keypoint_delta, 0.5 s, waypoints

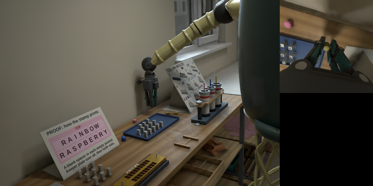R 30 480 1458, -1 100 0, 64 0 77, 18. Camera 558, -2 27 96, 100 8 0

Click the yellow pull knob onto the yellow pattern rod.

R607385474503500512500500488
